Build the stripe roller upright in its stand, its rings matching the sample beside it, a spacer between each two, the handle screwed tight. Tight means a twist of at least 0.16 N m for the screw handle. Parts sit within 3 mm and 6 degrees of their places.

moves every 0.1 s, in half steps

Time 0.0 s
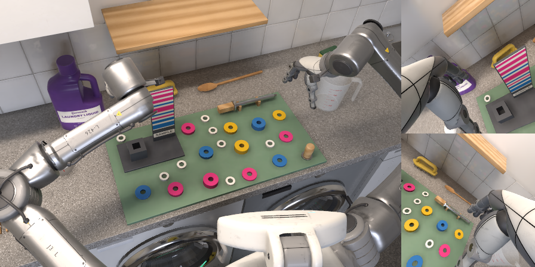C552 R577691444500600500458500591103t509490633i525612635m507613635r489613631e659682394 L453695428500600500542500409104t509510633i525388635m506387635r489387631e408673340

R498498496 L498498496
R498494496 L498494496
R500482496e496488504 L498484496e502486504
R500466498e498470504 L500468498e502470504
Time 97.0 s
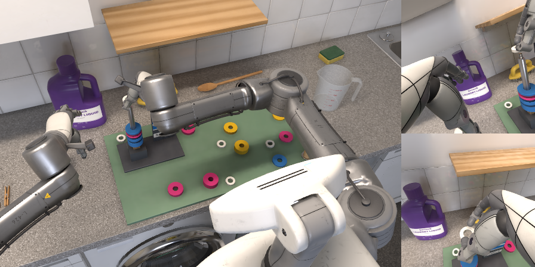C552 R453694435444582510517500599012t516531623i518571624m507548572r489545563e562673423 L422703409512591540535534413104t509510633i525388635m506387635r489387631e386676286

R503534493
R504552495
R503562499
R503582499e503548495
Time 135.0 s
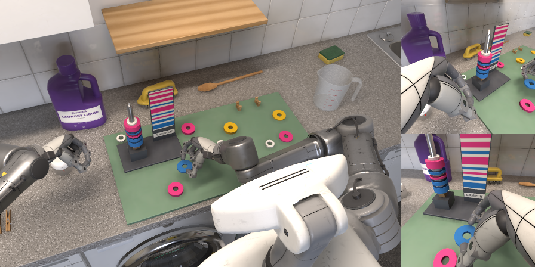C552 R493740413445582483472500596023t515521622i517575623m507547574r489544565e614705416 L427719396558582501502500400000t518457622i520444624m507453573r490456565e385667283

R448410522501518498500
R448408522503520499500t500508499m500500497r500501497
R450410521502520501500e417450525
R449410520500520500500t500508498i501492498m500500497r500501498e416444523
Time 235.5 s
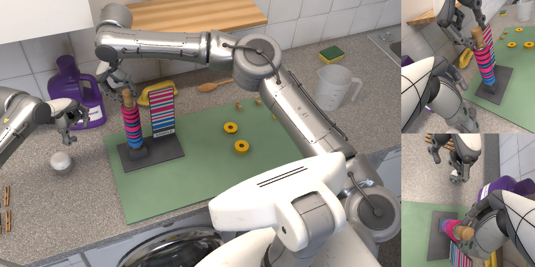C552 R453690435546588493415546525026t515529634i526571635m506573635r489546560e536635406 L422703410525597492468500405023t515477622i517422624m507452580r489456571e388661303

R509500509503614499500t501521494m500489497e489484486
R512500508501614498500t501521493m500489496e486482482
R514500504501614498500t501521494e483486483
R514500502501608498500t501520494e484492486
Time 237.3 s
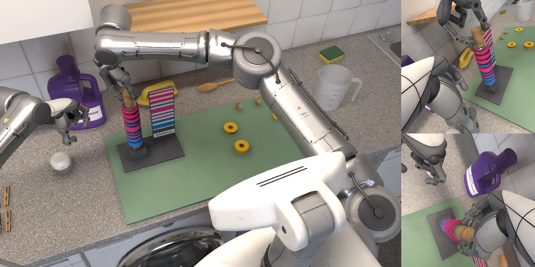C552 R453690435544588484423547544031t515527634i526574635m506575635r489546560e536633405 L422704410525597492468500405023t515477622i517422624m507452580r489456571e388661303

R503496488499384502500e493526506
R505498489500386500500e489528504
R508498488500386500500m500499500r500500501e492526503
R510500489498386499500i500501500r500498505e491528500
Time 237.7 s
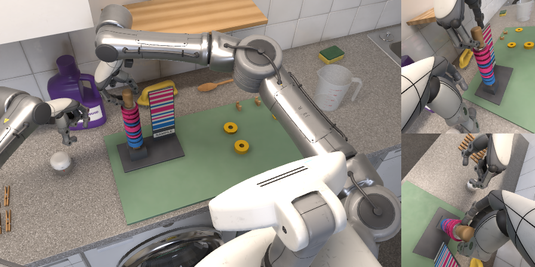C552 R453690434543588518414546480033t514526634i526575635m506576635r489546560e536637407 L423703410525597492468500405023t515477622i517422624m507452580r489456571e388661303

R512498493498386499500i499501500m501500500r500497507e487524499
R512498493498386499500r500497507e488520497
R514498493500386500500r500499506e489518499
R515498496501384498500e488518497
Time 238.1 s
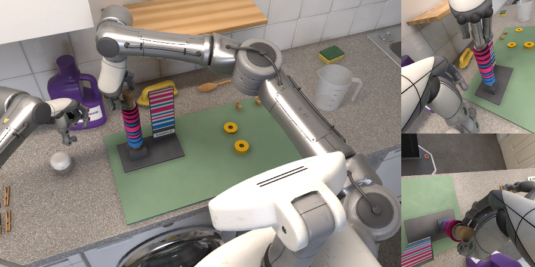C552 R453690434510588546465546418034t514526634i525576635m507576635r489543569e537641409 L422703410525597492468500405023t515477622i517422624m507452580r489456571e388661303

R516500499501384498500e486520498
R513498500499386497500r500500501e486518493
R513498501499386497500e484514492
R512500503501386498500e487510494
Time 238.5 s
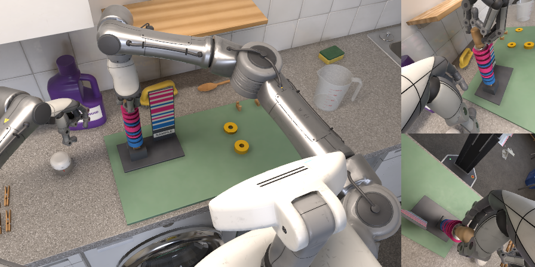C552 R454690434473588538539546420034t514525634i525576635m507576635r489543571e537644409 L422704410525597492468500405023t515477622i517422624m507452580r489456571e388661303

R510500502501402498500t500503500i500497500m500497500e487510494
R508498502501448498500t501505500i500495500m500495500e490506493
Ri500495500
Rt500507498i500498499m500498499
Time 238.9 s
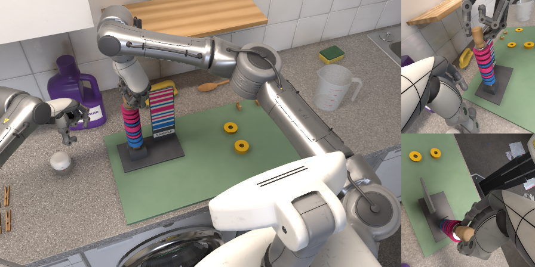C552 R454690434459588523570546445029t515527634i526572636m507572636r489543571e537644410 L422703410525597492468500405023t515477622i517422624m507452580r489456571e388661303

R503498495500518500500t502519495i499493498m499493497r500501497
R501498494500562500500t503528490i498488496m499488495r500500497
R497498492500598500500t502527491m499487495r500500497
R495498491502612501500t502527491i498486496m500485494r500500497e493492492
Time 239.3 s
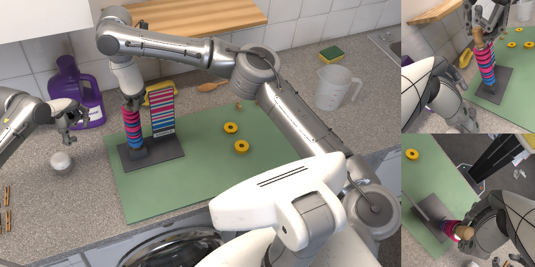C552 R454690434468589533551546427026t515530634i525572635m506573635r489544568e536644409 L422703410525597492468500405023t515477622i517422624m507452580r489456571e388661303

R494498495502614501500t502526491r500500497e493488490
R495498497501616503500t502525492i499488497m500486495r500501497e498490495
R496498500501616503500t502523493i498489497m499487495r500501497
R496498503502614501500t501521493i498490497r500501497
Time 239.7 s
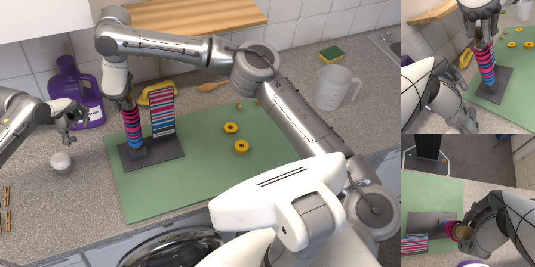C552 R453690434509589545471546416026t515530634i526571635m507573635r489544564e536641408 L422703409525597492468500405023t515477622i517422624m507452580r489456571e388661303

R496498505502614501500t501520494i498491497m500489496r500501497e495490491
R497498505504614502500t501519495i499491498
R499498506504614502500t501519495i499492498r500501498
R501498507502614501500t501519495r500501499e493484490
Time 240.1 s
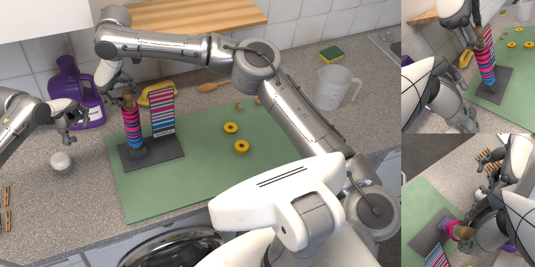C552 R453690434540589524418546466026t515529634i526571635m507573635r489546561e536639407 L422704410525597492468500405023t515477622i517422624m507452580r489456571e388661303

R505498509503614499500t501519495m499490497r500501499
R507498510503614499500t501518495
R507498510503614499500t500518495i499493498e492484485
R509498509503614499500t500517495e487484485
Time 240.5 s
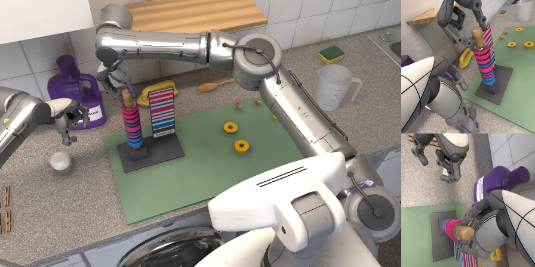C552 R453690435544589486420546539026t515529634i526571635m506573635r489546560e536634406 L422703410525597492468500405023t515477622i517422624m507452580r489456571e388661303

R513498506501614498500t500517495m500491497e487486485
R514498504501614498500t500517495e488488483
R512498503501596498500t500517495e485494484
R509498500501554498500t500517495m500490497e485502489
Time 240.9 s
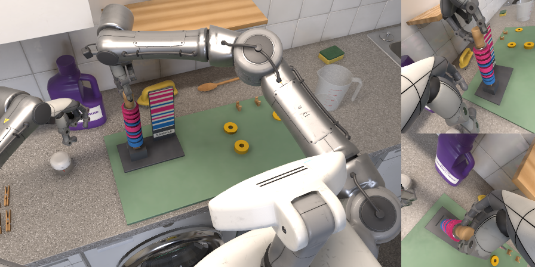C552 R453690435521589459472546584026t515529634i526571635m506573635r489546560e536630404 L423703410525597492468500405023t515477622i517422624m507452580r489456571e388661303

Rt500518495
Rt500518495i498492498
R505498498498500499500t500517495
Rt500517495
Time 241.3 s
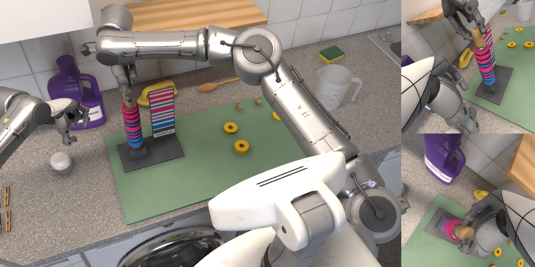C552 R453690435518589458479546586026t515529634i526571635m507573635r489546560e535629403 L422704410525597492468500405023t515477622i517422624m507452580r489456571e388661303

Rt500517495
Rt500510497i499495499m500494498
R506498496t500502500i500499500m500499500
R504498495500488500500t500499500i500501500m500501500
R502498496500452500500
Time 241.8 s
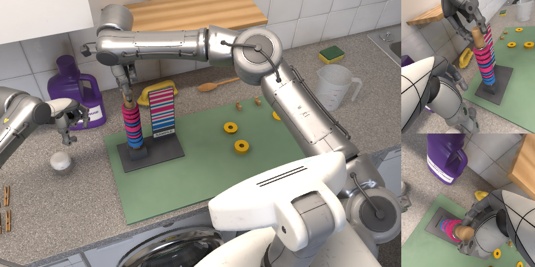C552 R453690435520589458476546586028t515528634i526572635m507573635r489546560e536629404 L422703410525597492468500405023t515477622i517422624m507452580r489456571e388661303

R500498496498422499500i500501500m500502500
R499498493498410499500t500499500i500501500e488524503
R499498493505412509500t500497500i500503500m500503500
R506496492514420531500
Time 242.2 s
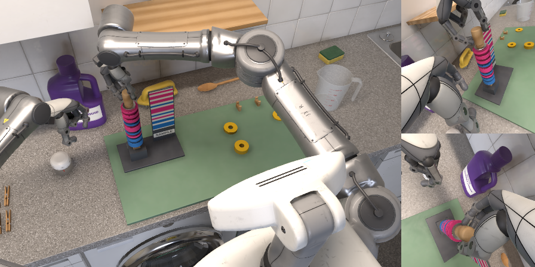C552 R453690435539589478431544557032t515526634i526574635m507576635r489546560e537632406 L422704410525596492468500405023t515477622i517422624m507452580r489456571e388661303

R515492492517428552500t500500499i500499500m500499500r500499502
R521490492512430563500t500501500i500498500r500498504e638528569
R520492494505438560500t500503500r500497511e615548556
R512496497500464538500t501504501i500496500m500496500
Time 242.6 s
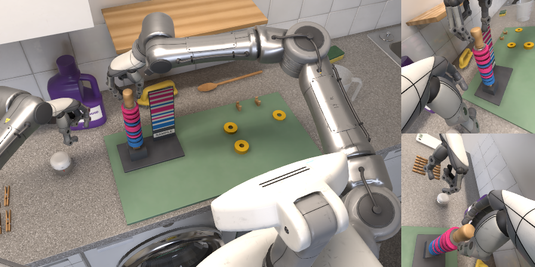C552 R454689435503600501401502512031t515527634i526574635m507575635r489543568e564636419 L423703410525597492468500405023t515477622i517422624m507452580r489456571e388661303

Ri499500500m500495500
Rt501504500i500501500m500495500
Rt501505500m500495500
Rt500504499i500498500m500498499
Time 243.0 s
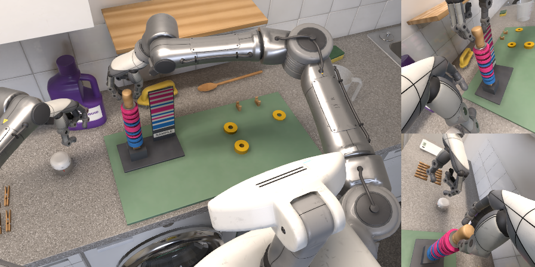C552 R453689435500600500401500510026t515530635i526574635m507571636r489543571e567638420 L422704409525596492468500405023t515477622i517422624m507452580r489456571e388661303

R507498499500502500500t501516495i499491498m500493496r500501498
Rt503527490i498486496m499487494r500500497
R503498499500502500500t503532487i498485495m499484493r500500497
Rt502524492i498488497m499487495r500500497
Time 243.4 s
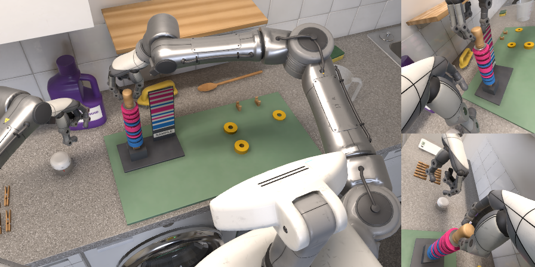C552 R454689435500600500401500511021t516533634i526571635m506570635r489543569e567638420 L423703410525597492467500405023t515477622i517422624m507452580r489456571e388661303

Rt502524492m500487495r500500497
Rt502524491r500500497
Rt502524491m500488495r500501497
Rt502524491r500501497
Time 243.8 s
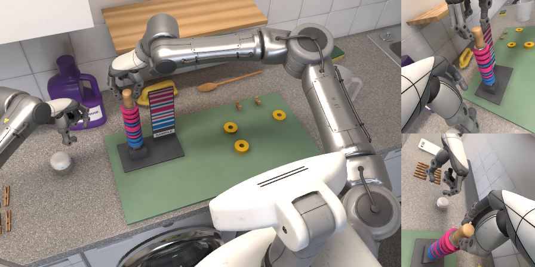C552 R454689435500600500401500511021t516533634i525571635m506570635r489544565e567637420 L422703410525597492468500405023t515477622i517422624m507452580r489456571e388661303

Rt501524491r500501497
Rt501524491r500501497
R503498499t501524491
Rt501524491r500501498
Rt501524491r500501499
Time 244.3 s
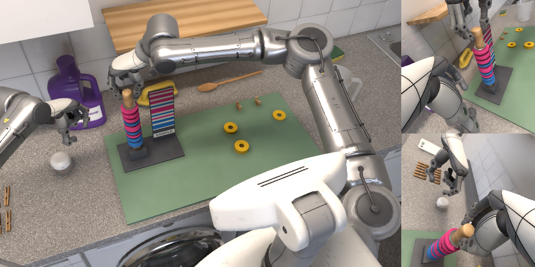C552 R454689435500600500401500511021t516533634i525571635m506570635r489546560e567638420 L422703410525597492468500405023t515477622i517422624m507452580r489456571e388661303

Rt501524491
Rt501524491
R504496497500512500500t501524491
R504496497500530500500t501524492
R504498497500540500500t501525491i498487496m500487495
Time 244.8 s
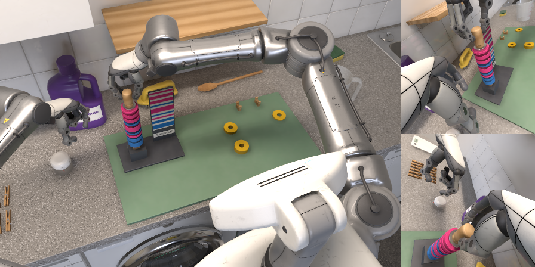C552 R453689435500600500402500521021t516533634i526571635m506570635r489546560e567636420 L422704410525597492468500405023t515477622i517422624m507452580r489456571e388661303

R504498497500544500500t501529489i498486495m500486494
R504498497500544500500t502532487i498484495m500484493
R504498497502542501500t502534485i497483494m499483492
R504496497502530501500t502534485
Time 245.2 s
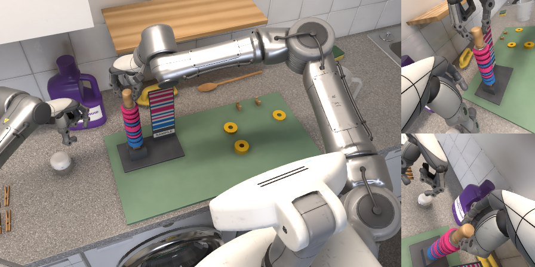C552 R454689435500600500412500547021t516533634i526570635m507570635r489546560e566632418 L422703410525597492468500405023t515477622i517422624m507452580r489456571e388661303

R504496497500514500500t502534485i497484494e487492494
Rt502534485i497483494
Rt502534485m500484493
Rt502534485
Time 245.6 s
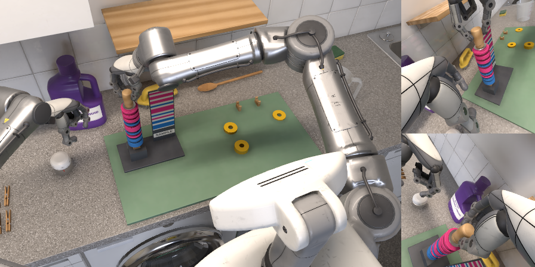C552 R454689435500600500416500555020t516533634i527570635m506569634r489546560e565631418 L423703410525597492468500405023t515477622i517422624m507452580r489456571e388661303

R503498499500516500500t502534485
R504498497500534500500t502534485
R502496496502532501500t502534485
Rt502534485
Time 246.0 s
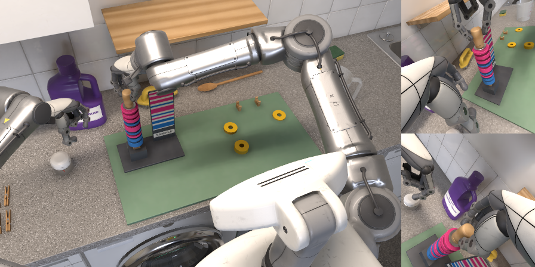C552 R454689435500600500426500567020t516533634i527570635m507569635r489546560e563629417 L422703410525597492468500405023t515477622i517422624m507452580r489456571e388661303

R503498499500506500500t502534485
Rt502534485
Rt502534485
R503498499500516500500t502534485
